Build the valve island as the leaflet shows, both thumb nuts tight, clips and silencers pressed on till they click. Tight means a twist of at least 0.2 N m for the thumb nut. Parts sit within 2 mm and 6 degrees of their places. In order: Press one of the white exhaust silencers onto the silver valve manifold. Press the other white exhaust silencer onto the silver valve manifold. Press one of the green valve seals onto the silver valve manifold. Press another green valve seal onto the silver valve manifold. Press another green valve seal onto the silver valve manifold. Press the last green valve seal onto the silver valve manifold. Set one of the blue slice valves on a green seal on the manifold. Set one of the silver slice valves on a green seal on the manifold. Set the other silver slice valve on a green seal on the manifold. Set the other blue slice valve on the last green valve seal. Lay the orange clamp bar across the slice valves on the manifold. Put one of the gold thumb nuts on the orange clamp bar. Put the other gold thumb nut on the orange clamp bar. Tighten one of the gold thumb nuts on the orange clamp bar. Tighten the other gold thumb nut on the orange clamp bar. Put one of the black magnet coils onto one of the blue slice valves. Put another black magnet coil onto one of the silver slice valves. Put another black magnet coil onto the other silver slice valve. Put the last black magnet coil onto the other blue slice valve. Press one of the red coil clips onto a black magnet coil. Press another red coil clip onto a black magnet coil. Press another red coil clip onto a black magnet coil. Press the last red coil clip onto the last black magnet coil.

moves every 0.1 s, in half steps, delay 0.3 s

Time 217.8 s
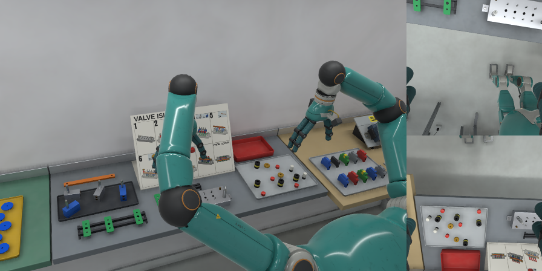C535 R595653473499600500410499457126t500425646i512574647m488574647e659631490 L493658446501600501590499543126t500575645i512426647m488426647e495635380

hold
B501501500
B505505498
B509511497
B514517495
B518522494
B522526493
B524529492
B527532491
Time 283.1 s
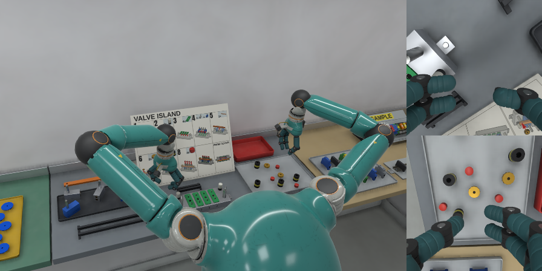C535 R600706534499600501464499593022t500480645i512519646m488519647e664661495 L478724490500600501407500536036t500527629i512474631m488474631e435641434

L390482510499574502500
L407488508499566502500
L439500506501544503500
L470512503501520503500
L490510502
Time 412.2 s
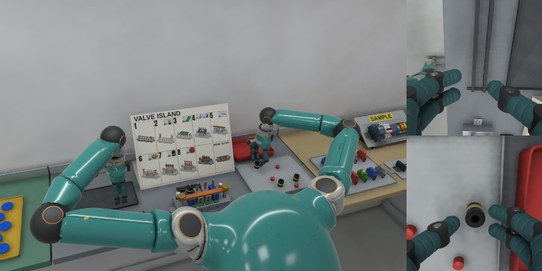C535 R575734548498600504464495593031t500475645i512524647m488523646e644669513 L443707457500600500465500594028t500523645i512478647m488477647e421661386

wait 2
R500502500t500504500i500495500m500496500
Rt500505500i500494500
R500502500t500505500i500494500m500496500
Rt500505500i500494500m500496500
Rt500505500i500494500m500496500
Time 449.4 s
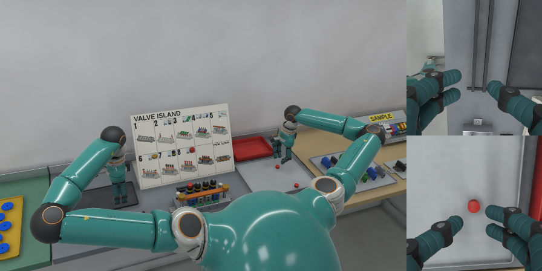C535 R600730549497600505464495593024t500479646i512520646m488520647e661666500 L443707457500600500465500594028t500523645i512478647m488477647e421661386

R498530499
R500524500
R500512500
R500504500
hold
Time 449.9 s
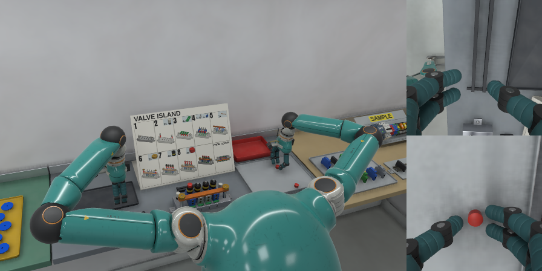C535 R599739549498600504464496593024t500479646i512520646m488520647e660668502 L443707457500600500465500594028t500523645i512478647m488477647e421661386

hold
R500502500t500505500i500496500m500495500
hold
R500502500t500505500i500496500m500495500
Rt500505500i500496500m500495500
Rt500505500i500496500m500495500
Rt500505500i500496500m500495500
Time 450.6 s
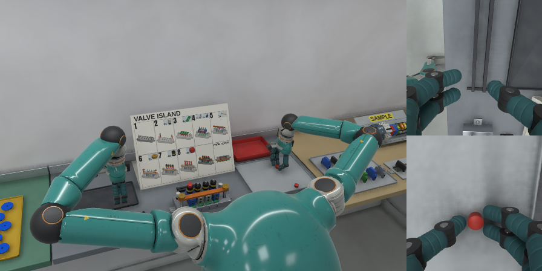C535 R599740549498600504464496593017t500483646i512517646m488516647e660669502 L443707457500600500465500594028t500523645i512478647m488477647e421661386

Rt500500499i500496500m500500499
R500500500t500503499i500499500m500497499
R500486500t500508496i500496498m500494497
R500468500t500513495i500493497m500490497
R500464500i500492496m500490496
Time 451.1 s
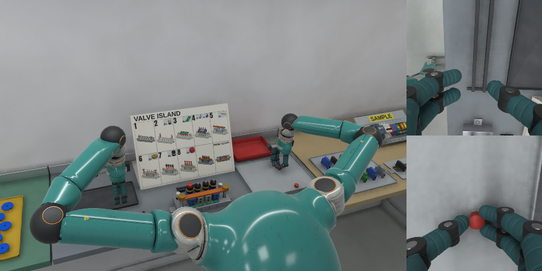C535 R599740549498600504464496593011t500486646i512513647m488514647e660669502 L443707457500600500465500594028t500523645i512478647m488477647e421661386

R500470500i500492497m500490496
R500484500
R500494500m500490496
hold
hold
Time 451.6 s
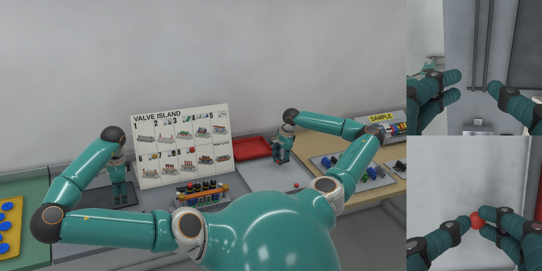C535 R599733548498600504464496593007t500488645i512512646m488513647e660667501 L443707457500600500465500594028t500523645i512478647m488477647e421661386

R483494489
R462488477
R437480460501500498500
R417474448e463484526
R405472440
R399468434500500500500
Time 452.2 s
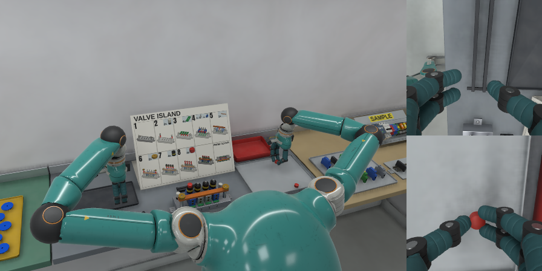C535 R595731546498600504464496593007t500488645i512512646m488513646e659667502 L443707457500600500465500594028t500523645i512478647m488477647e421661386

R397468433
R394468434502500501500
R395468433e412480534
R395468433e404474528
R396468435e398472521
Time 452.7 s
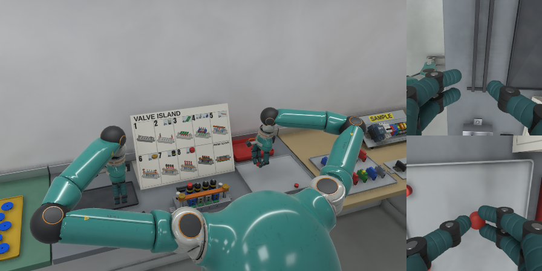C535 R570723529499600505464495593007t500488645i512512646m488513646e644663511 L443707457500600500465500594028t500523645i512478647m488477647e421661386

R396468435500500500500
R395466433
R395468433
R397468433
R397472433502500501500e386470473
